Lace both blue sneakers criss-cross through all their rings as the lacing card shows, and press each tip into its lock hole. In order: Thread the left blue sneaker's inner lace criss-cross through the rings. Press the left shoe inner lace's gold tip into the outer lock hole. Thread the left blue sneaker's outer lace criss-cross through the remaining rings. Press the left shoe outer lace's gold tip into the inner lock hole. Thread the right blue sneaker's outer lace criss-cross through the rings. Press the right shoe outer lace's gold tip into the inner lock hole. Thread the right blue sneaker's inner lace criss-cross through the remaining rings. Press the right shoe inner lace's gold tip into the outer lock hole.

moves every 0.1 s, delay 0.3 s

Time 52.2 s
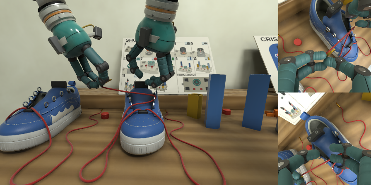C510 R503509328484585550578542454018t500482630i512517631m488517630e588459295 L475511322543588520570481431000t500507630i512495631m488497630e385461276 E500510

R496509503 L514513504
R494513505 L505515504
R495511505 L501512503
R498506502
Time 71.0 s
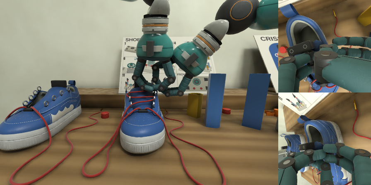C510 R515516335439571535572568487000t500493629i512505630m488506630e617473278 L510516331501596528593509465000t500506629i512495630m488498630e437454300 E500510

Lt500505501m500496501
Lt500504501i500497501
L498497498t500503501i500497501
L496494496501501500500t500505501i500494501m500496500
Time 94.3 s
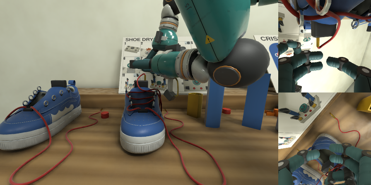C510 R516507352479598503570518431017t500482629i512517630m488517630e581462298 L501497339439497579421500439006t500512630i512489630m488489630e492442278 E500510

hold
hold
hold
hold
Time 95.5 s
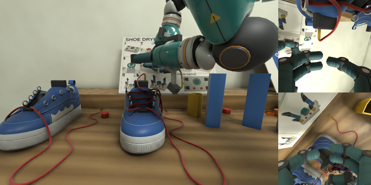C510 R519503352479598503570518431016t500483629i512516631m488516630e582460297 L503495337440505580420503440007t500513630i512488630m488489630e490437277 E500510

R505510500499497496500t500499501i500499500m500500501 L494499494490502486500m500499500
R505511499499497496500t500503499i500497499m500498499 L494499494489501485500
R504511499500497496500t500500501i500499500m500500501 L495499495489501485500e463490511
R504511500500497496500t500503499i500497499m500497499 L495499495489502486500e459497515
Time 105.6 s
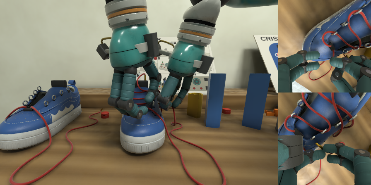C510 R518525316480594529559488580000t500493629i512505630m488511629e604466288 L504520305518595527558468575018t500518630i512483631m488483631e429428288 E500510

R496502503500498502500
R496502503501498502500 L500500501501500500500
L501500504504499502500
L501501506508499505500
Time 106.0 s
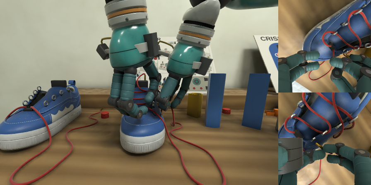C510 R517525316479593529558488581000t500493629i512505630m488511629e604466288 L503520305518595527558468575018t500518630i512483631m488483631e429428288 E500510

L502501507510498506500e524490498
R499500500 L502500508510498505500t500495500i500504500m500504500
R496500499 L497496510507499503500i500505500m500505500
R493500498 L492493512t500495500i500505500m500505500
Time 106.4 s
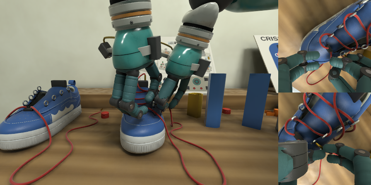C510 R516526317477593530557488581000t500493629i512505630m488511629e604467288 L504521307513593534558465573018t500518630i512483631m488483631e433427288 E500510

R491497498 L490491514t500500499i500501500m500501500
R492497498500499501500 L492492513500500501500t500498498i500502499m500502499
R495499498499497507500 L498497510499499503500t500501500i500501500m500501500
R498500499497495512500 L504502505499498505500t500499499i500502499m500502499
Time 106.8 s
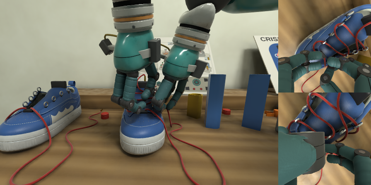C510 R514526316477593530557488581000t500493629i512505630m488511629e602467289 L502519312509590542559461571009t500513630i512487631m488488631e436425287 E500510

R500500500497495515500 L508505503499498506500t500499501i500501500m500501500
R499500500497495516500 L508505503500498506500t500499500
R499500500497494516500 L507506503499498505500t500499501m500500501
R499499500498494515500 L506505503499498505500t500499500i500501500m500501500
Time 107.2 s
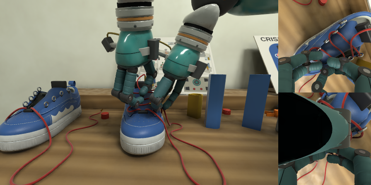C510 R512525316465590526554497584000t500493629i512505630m488511629e605469287 L501518315504591541559465573007t500513629i512489630m488489630e436425287 E500510

R499499500499497509500 L506505503m500500501
L505504502
R499499500500500501500
L501501501i500500501
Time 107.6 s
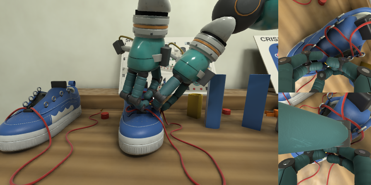C510 R511525315444581519546511588000t500493629i512505630m488511629e614474280 L504521317495592540560471575005t500512629i512489630m488489630e444426288 E500510

Lm500501500
Lm500501499
Rt500503498i500497498m500499500 Lt500501501
L501501500
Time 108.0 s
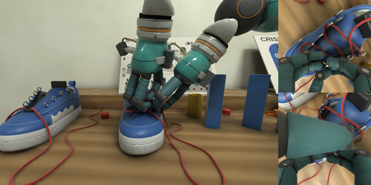C510 R511525316443580519546512588000t500493629i512506630m488511629e615474279 L505521317495592540560471575005t500511629i512490630m488488631e446427289 E500510

Lt500497501i500505500m500504500
R500500500 Lt500496501m500505501
Lt500496500i500505499m500505500
Lt500496500i500506500m500500499
Lt500496500i500505500m500499499
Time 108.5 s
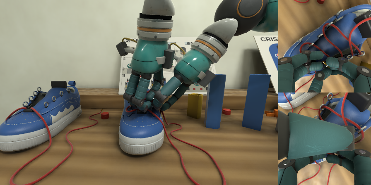C510 R511525316443580519546512588000t500494629i512506630m488510629e615474279 L505521317495592540560471575004t500511629i512490631m488489630e446427289 E500510

Lt500496500i500505500
Lt500496500
Rt500502499i500497499 L500501500t500499499i500502498m500502499
Rt500501499 Lt500497497i500504497m500504498
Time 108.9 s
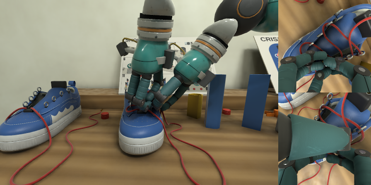C510 R511525316443580519546512588000t500494629i512506630m488510629e615475279 L505521317496592540560470575000t500506630i512496631m488491631e446427289 E500510

Ri500498499m500501501 Lt500496497i500505497m500505498
Rt500499499i500499499 Lt500496497
Rt500497500i500502500m500500501
Rt500496500i500504500
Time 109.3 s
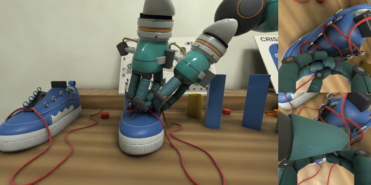C510 R511525316443580519546512588000t500493629i512506631m488510629e615474279 L506521317496592540560470575000t500505630i512497631m488491631e446427289 E500510

Ri500505500
Rt500498500i500504500
R501499500i500503500
R503496499 L500501501500500501500t500497498
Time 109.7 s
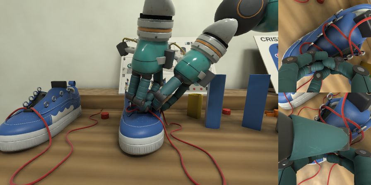C510 R511525315443580519546512588001t500491629i512507631m488511630e615474279 L505521317495592540560470575000t500505629i512498631m488492631e447427289 E500510

R506493498501501501500t500496500i500505500m500504500 L500501501501500502500
R508496498504504505500i500503500 L500501501503504505500
R509502499508507509500 L499500501504507510500e517495495
R509504499510508511500 L498500501505509513500
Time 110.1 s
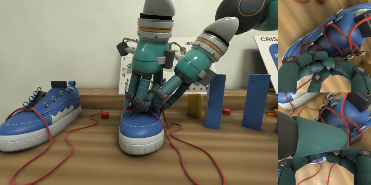C510 R512524315443580519546512588005t500489629i512511630m488510630e616474279 L506521317495592540560471575000t500504629i512498631m488492631e447427289 E500510

R509504498510509512500 L498501501506510513500m500502499
R508504498510509512500 L498501500506510513500e518502498
R507504498509508511500 L498501500505509513500e512507502
R504503499506505508500 L499500501503506508500
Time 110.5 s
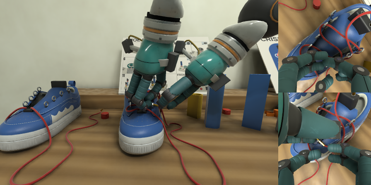C510 R515524315437571532553509585012t500485629i512514630m488514630e623475272 L505521317488588545570475567000t500504629i512498631m488493630e453426287 E500510

hold
L499500501
hold
hold
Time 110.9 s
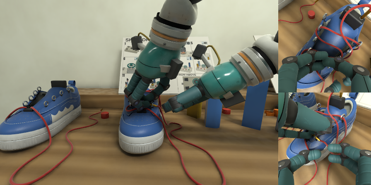C510 R518524314431555547561508579012t500485629i512514630m488514630e628482263 L504521317480582553581483556000t500504629i512498631m488493630e458427287 E500510

L496500500
R500500500 L493499500
L492498499
L492497499
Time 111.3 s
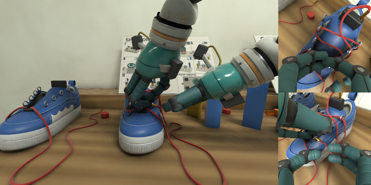C510 R518524315431555548561507579012t500485629i512514630m488514630e628483263 L504521318480582554581483556000t500504629i512498631m488493630e458427287 E500510

L495496498
L498496497
L499497497
hold
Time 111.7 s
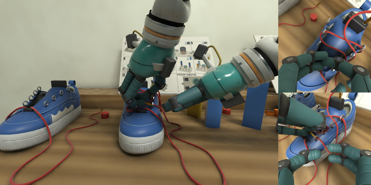C510 R518524315431555548561507579012t500485629i512514630m488514630e629483263 L501520317480582554581483556000t500504629i512498631m488493630e455426287 E500510

hold
hold
L499501499
L498501498
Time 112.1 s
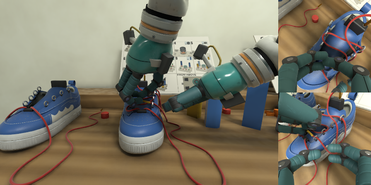C510 R518524315431555548561507579012t500485629i512514630m488514630e629483263 L500519316480582554581483556000t500504629i512498631m488493630e454425286 E500510

L496500499
L495500500
L494500500
R500500500500500499500 L494500500
R497496499500500496500 L495498500497500497500
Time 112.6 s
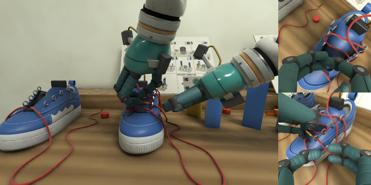C510 R518524315431555548561507579012t500485629i512514630m488514630e628483263 L499519316480582554581483556000t500504629i512498631m488493630e454424286 E500510

R494492498499501492500 L496496499494501494500
R491488498499501489500e484487522 L496494499493501492500
R489487497499501487500 L497494499492501491500
R490486497499501486500 L498493499491502490500
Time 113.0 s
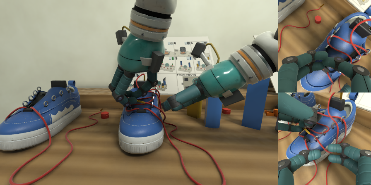C510 R517523314434558548561505579012t500485629i512514630m488514630e628482264 L497518316483584551581482557000t500504629i512498631m488493630e450424286 E500510

R491487497499501487500 L498494500491502490500
R494491498499501492500 L498496500494501493500
hold
L501500500500500500500
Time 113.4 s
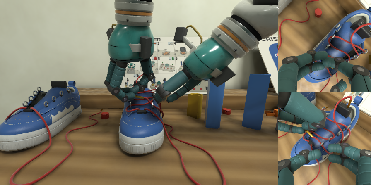C510 R513518313447570548562494578012t500485629i512514630m488514630e620477274 L496516315496591541579478557000t500505629i512498631m488493630e437424287 E500510

L501500500
hold
R498500500499499500500t500502500i500498500m500497500
R491500500496496503500t500503499i500499499m500499499
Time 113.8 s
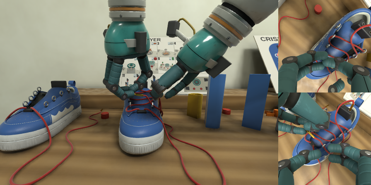C510 R512517313451573548563492578012t500485629i512514630m488514630e616475279 L496515315500593538579477557000t500505629i512498631m488493630e431425287 E500510

R484500500492493506500t500502500i500498500m500498500
R482501500492492506500t500502500i500499500
R483501500494494505500t500503498i500498499m500498499
R488504500496497503500t500499500i500500501m500501500
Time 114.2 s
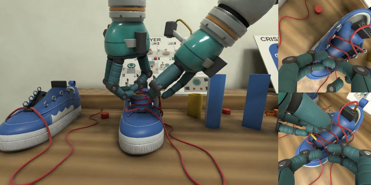C510 R510517313447573543560497580009t500487629i512513630m488513630e616475279 L496515315500593538579477557000t500505629i512498631m488493630e432425287 E500510

R492505501t500499501i500500501m500500501
R495504501i500500501m500500501
R498501501
hold
